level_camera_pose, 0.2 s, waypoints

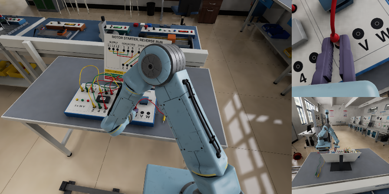R -54 605 419, 39 56 73, 88 0 -47, 10. Base. Head 8 50. Camera 1479, 0 76 64, 100 0 0
R486651355539556573588500453010 B500500500 E500500

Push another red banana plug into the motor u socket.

R486654355539557572588500452000
